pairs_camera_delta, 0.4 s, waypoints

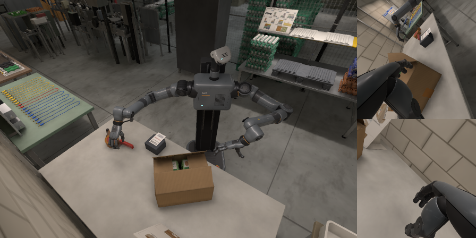R -404 171 1276, 6 78 62, -36 60 -71, 52, tips 17 13 124, 27 81 125, 6 81 125, -16 81 121. L 304 225 1133, -10 88 46, 98 17 -11, 96, tips 16 37 106, 32 -130 106, 6 -131 107, -20 -131 104. Base. Camera 1154, -4 -73 -68

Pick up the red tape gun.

R: position x=-38 y=-36 z=+139 rotation rx=+4.8 ry=+5.9 rz=+7.3 grip=+1 thumb thumb_x=+0 thumb_y=+0 thumb_z=+0 index index_x=+0 index_y=+0 index_z=+0 middle middle_x=+0 middle_y=+0 middle_z=+0 ring ring_x=+0 ring_y=+0 ring_z=+0 | L: position x=+0 y=+0 z=+0 thumb thumb_x=+0 thumb_y=+0 thumb_z=+0 index index_x=+0 index_y=+0 index_z=+0 middle middle_x=+0 middle_y=+1 middle_z=+1 ring ring_x=+0 ring_y=+0 ring_z=+0 | base forward=+0 left=+0 turn_left=+0.0
